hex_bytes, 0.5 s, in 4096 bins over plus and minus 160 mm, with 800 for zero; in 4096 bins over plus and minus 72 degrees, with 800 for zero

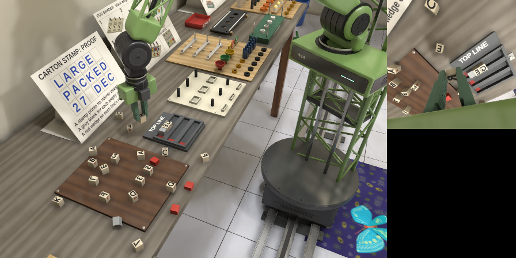R -171 713 906, 0 100 0, 75 0 66, 21. Base. Camera 1611, 0 64 77, 100 0 0

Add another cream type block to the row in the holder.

75CB808687FC806CEBE4F800800800
